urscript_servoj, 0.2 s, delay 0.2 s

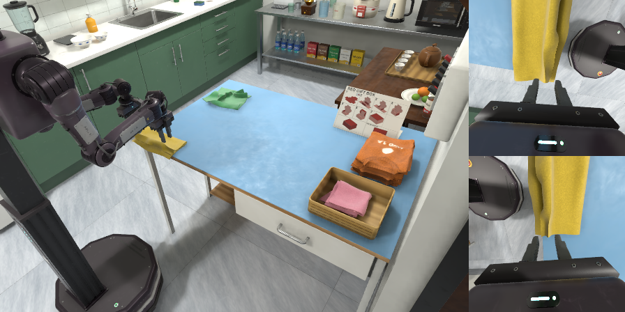R joints 7 -3 -6 90 -28 -96 -60, 481 -139 893, 3 -1 -100, 100 7 3, 32. L joints 8 -3 -21 89 9 -96 -73, 476 78 895, 3 -2 -100, -100 -7 -3, 32. Torso joints 871. Base. Camera -269 -1141 1739, 60 49 -63, 59 -81 -6
servoj([0.1277, -0.0487, -0.1044, 1.5643, -0.4832, -1.6824, -1.0479]) # right
rq_move(180) # right
servoj([0.1396, -0.0454, -0.3751, 1.5535, 0.1486, -1.6679, -1.2693]) # left
rq_move(180) # left
set_torso([0.871])
set_base([0.000, 0.000, 0.0000])

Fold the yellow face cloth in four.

servoj([0.1224, -0.0480, -0.1026, 1.5801, -0.4854, -1.6834, -1.0475]) # right
servoj([0.1379, -0.0401, -0.3812, 1.5688, 0.1498, -1.6701, -1.2638]) # left
